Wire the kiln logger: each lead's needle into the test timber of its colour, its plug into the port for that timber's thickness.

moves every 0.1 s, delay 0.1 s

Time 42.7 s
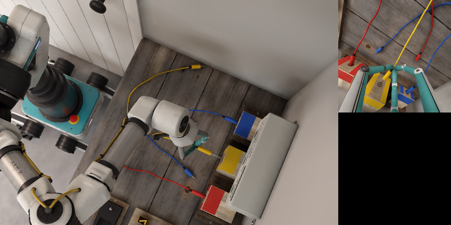C579 R525851296525596491535500594000t500489699i501501699m494503698e442758241

hold
hold
hold
hold
R503499500
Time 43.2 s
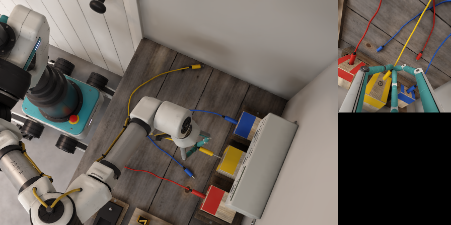C579 R526851295525596491535500594000t500489699i501501699m494503698e442758241

R507499498499500499500
R509499497499500498500
R510499496499500498500
R510499496499500497500
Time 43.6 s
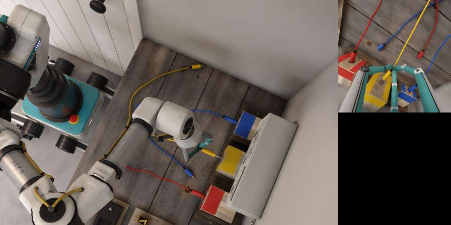C579 R528851294526596490535500594000t500489699i501501699m493503698e443759242

R510499496t500515494i480488490m516491493
R510499496499500498500t500517493i478487488m518490491
R512498495t500519493i476485487m520489491e503500503
R514498494
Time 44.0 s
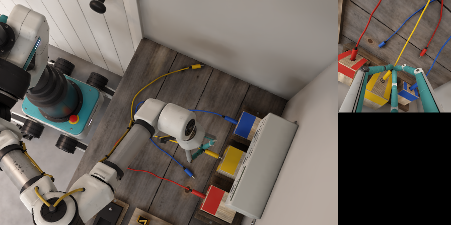C579 R531851293528595490535500594000t500490699i501501699m494503698e444759242

R514499494m520489491
R514498494
R513499495
R512498495
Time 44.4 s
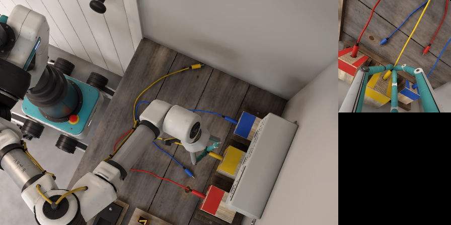C579 R534851292528596490535500594000t500489699i501502699m494503698e445759243

hold
hold
Rm517489491
hold
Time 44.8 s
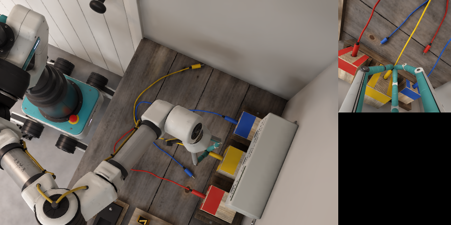C579 R535851291527596490535500594000t500490699i505502700m498503697e445760243

R507499497i472485486
R503500500
R499500501t500518493
R497500502t500512495i481490490m507494496
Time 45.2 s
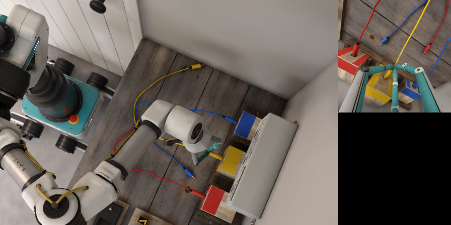C579 R534851291528595489535500594000t500490699i505502700m499503696e445760243

R496500502t500499499i499501497m494502501
R495500502t500490501i512508499m485507503
R494499502t500489501i514509499m485507503
R492498503t500491501i516508501m488506502
